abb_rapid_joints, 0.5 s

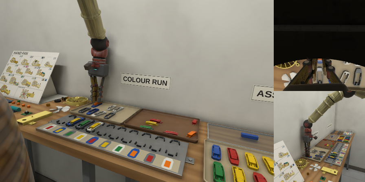R joints -17 50 22 64 5 44 10, 716 232 44, -1 6 -100, 5 -100 -6, 13. Torso joints 288. Base. Camera 85 -257 267, 90 38 -22, 40 -92 4
MoveAbsJ [-17.2,50.2,21.7,63.9,5.4,43.8,10.4], vmax, fine, tool0;
g_MoveTo 13.0;
Set_torso [288.2];
Set_base [0.0,0.0,0.0];

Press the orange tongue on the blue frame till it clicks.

MoveAbsJ [-17.2,50.6,21.8,63.7,5.4,43.4,10.3], vmax, fine, tool0;
g_MoveTo 7.0;
